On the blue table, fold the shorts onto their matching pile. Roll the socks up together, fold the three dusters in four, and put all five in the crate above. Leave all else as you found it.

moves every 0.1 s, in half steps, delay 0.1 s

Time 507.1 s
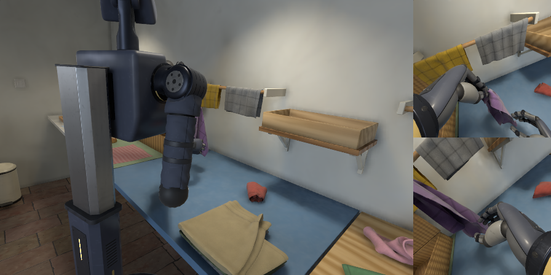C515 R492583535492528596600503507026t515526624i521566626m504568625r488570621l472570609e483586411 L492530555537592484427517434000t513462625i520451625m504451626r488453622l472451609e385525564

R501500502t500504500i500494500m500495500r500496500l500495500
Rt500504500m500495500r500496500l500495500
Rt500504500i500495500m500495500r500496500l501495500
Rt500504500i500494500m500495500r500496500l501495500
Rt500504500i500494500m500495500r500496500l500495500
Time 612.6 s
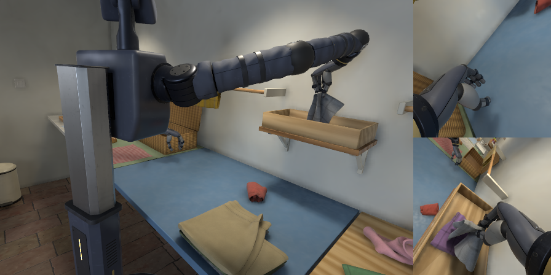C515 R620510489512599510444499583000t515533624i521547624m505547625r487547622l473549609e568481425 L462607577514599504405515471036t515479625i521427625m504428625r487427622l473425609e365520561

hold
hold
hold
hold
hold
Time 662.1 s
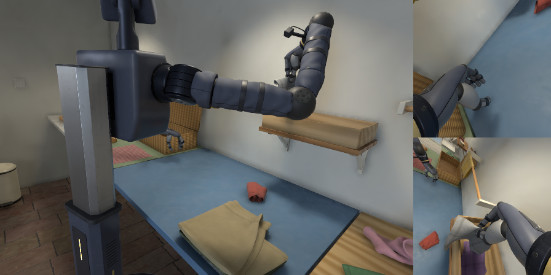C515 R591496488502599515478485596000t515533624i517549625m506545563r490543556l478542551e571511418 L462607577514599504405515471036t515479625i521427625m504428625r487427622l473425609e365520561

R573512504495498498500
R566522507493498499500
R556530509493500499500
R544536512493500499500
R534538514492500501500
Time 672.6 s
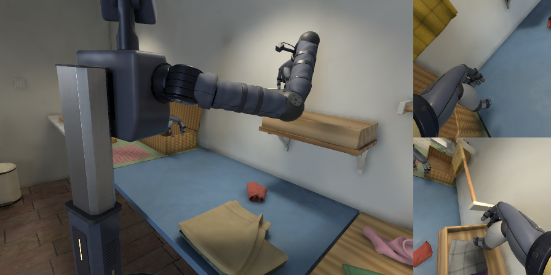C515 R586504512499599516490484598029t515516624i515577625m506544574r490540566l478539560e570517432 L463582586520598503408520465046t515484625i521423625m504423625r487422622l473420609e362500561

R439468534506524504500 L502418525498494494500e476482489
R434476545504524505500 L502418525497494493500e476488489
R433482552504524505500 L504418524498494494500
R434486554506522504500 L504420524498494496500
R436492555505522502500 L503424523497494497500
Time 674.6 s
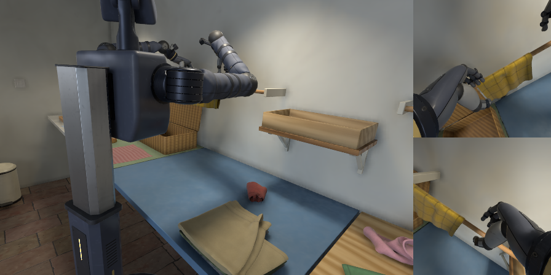C515 R524497578501596528564477574029t515516624i515577625m506544574r490540566l478539560e539503491 L477499617532595500426525437046t515484625i521423625m504423625r487422622l473420609e379475561

R476514558500510504500e464466524 L534496534495496504500
R483514548500508504500e461484525 L531506528497498503500
R487514542500508504500 L528514525497498503500
R489512535500506504500 L523516523497500503500
R489508531501504502500 L519516518497500503500
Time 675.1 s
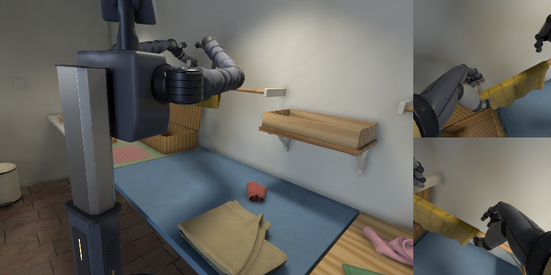C515 R518501593499596527571482568029t515516624i515577625m506544574r490540566l478539560e528498498 L485500626529596497427520434046t515484625i521423625m504423625r487422622l473420609e395477562

R492506523501504502500 L514512512
R495504513501504502500e489486505 L510506509501500502500
R498502505 L506502504
R500500500
hold
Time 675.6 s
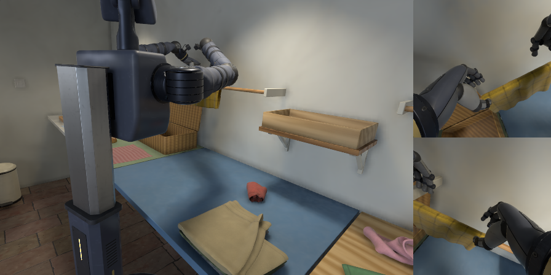C515 R517502597499596527573483566029t515516624i515577625m506544574r490540566l478539560e525496499 L488502629527596496427518434046t515484625i521423625m504423625r487422622l473420609e400478563

hold
L498500501
hold
R502502499 L501502497
R504506498498500501500 L503506497498500501500
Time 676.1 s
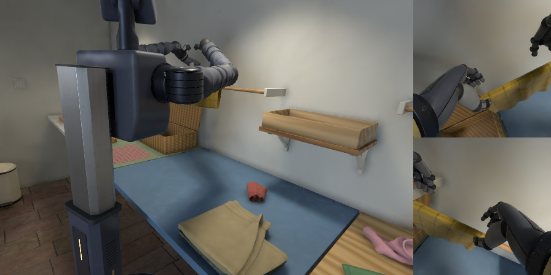C515 R517503597499596527573483566029t515516624i515577625m506544574r490540566l478539560e525496499 L488502629527596496427518434046t515484625i521423625m504423625r487422622l473420609e400478563

R505508496e508498494 L506508498
R505510496499500503500e512498493 L506510498499500503500
R506508498499500503500 L506510498499500503500
R506510498 L505508496
R505510496498500501500 L505508496498500501500
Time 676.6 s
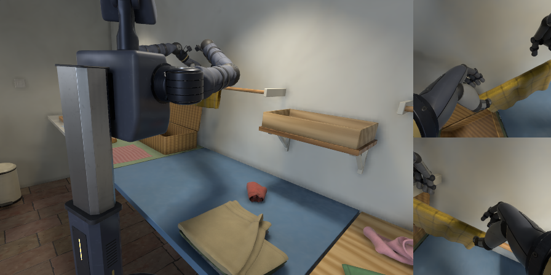C515 R518505597497597526573484566029t515516624i515577625m506544574r490540566l478539560e527496498 L489505628526597495427516434046t515484625i521423625m504423625r487422622l473420609e401479563

R503510497 L503510497
R504510498498500501500 L505510496
R504510498 L504510498
R504510498 L502510499499500503500
R501512497e507502497 L502510499
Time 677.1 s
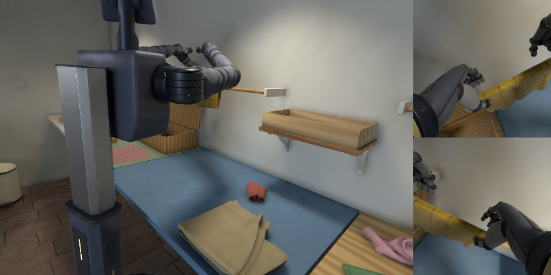C515 R519508596497597525574486566029t515516624i515577625m506544574r490540566l478539560e528498498 L490508627525597494427515434046t515484625i521423625m504423625r487422622l473420609e402480563

R501510497 L504512498
R502508499501500502500 L504512498
R502510499 L500510500
R502512499 L500510500
R502512499 L499510498
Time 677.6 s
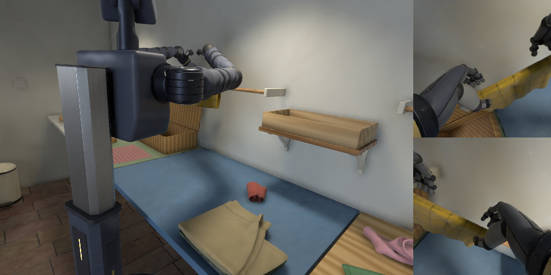C515 R519511596496597525574486566029t515516624i515577625m506544574r490540566l478539560e529499497 L491510627524597493426514434046t515484625i521423625m504423625r487422622l473420609e402481563

R502510499 L501510497e496498500
R500510500 L500510500e497498499
R499508498 L500508500
R499504498 L500504500
hold
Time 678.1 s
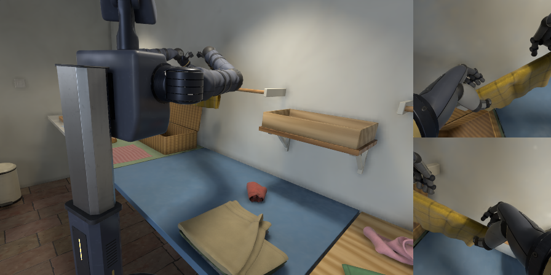C515 R520514596496597525574486566029t515516624i515577625m506544574r490540566l478539560e530501497 L491514627524597493426514434046t515484625i521423625m504423625r487422622l473420609e401481564

R500500500
hold
Rt500505500i500495500 Lt500494500i500505500m500505500r500505500l500506500
hold
Rt500505500i500495500 Li500505500m500505500r500505500l500506500
Rt500504500i500495500 Lt500495500i500505500m500505500r500505500l500506500
Rt500503500i500495500 Lt500496500i500505500m500505500r500505500l500505500
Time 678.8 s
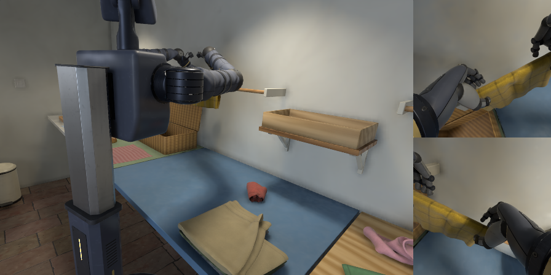C515 R520514596496597525574486566022t515521624i515572625m506544574r490540566l478539560e530501497 L491513627524597493426514434035t515478625i521428625m504428625r487427622l473426609e401481564

Rt500503500i500495500 Lt500495500i500505500m500505500r500505500l500505500
Rt500503500i500495500 Lt500495500i500505500m500505500r500505500l500505500
Rt500504500i500495500 Lt500495500i500505500m500505500r500505500l500505500
Ri500495500 Lt500495500i500505500m500505500r500505500l500504500
Rt500504500i500495500 Lt500495500i500505500m500505500r500505500l500504500
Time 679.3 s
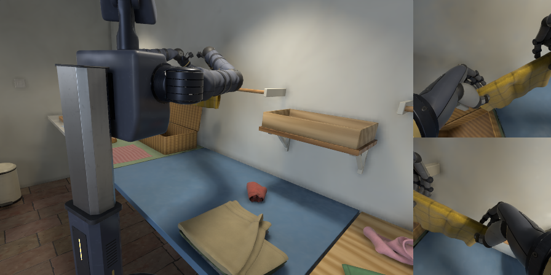C515 R520514596496597525574486566014t515526624i515565625m506544574r490540566l478539560e530501497 L491513627524597493426514434021t515471625i521436625m504436625r487435622l473434609e401481564

Rt500504500i500495500 Lt500494500i500505500m500505500r500505500l500504500
Rt500504500i501495500 Lt500493500i500506500m500505500r500506500l500504500
Rt500504500i501494500 Lt500497499i500507499m500506499r500506500l500504500
Rt500504500i501493499 Li500508499m500507499r500507499l500504500
Rt500505500i501492499 Li500504499m500505499r500508499l500504500
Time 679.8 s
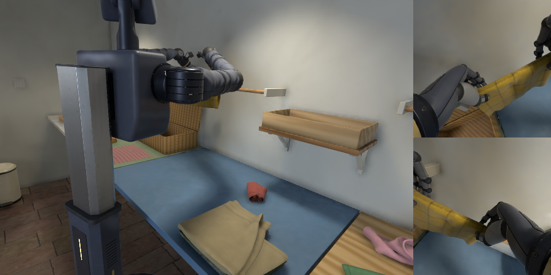C515 R520514596496597525574486566008t515529625i516561627m506544574r490540566l478539560e530501497 L491513627524597494426514434018t515472626i521439626m504439626r487440623l473440609e401481564

Rt500504500i500496499 Lt500488497i500505498m500503498r501505498l500505500
Rt500507498i501491497r500500499 Lt501483496i499507497m500503497r501505498
Rt501512497i502486496m500499498r500500497l501500498 Lt501480495i499509497m500504497r501506498l499500500
Rt501515496i503482495m500500497 Lr501505498l500501500
Rt501515496r500500497l501500497
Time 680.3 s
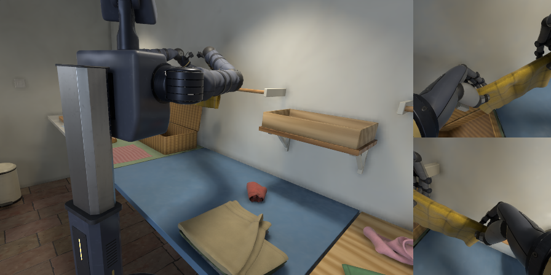C515 R520514596496597525574486566007t515529625i516560627m506544573r490540565l479539559e530501497 L491513627524597494426514434017t515471625i521439626m503440626r487442623l472443609e401481564

Rm500500497r500500497 Lt501481495r501506498
Ri502483494m500500497r500500497l500500498 Lm501505498r501505498
Rt501516496m500500497r500500497l500500498
Rm500500497r500500497l500500498
Rm500500497l500501498
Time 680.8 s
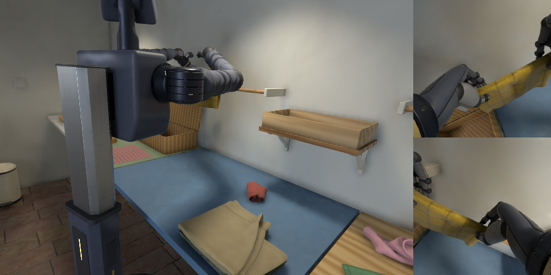C515 R520514596496597525574486566007t515530625i515559627m506544568r490540560l479540555e530501497 L491513627524597494426514434017t515471625i521439626m504439626r487441623l473443610e401481564

Rm500500497r500501497l500501498
Rm500500497l500501498
Rm500500497l500501498
Rm500501498r499501499l500501498
hold
Rr500501499
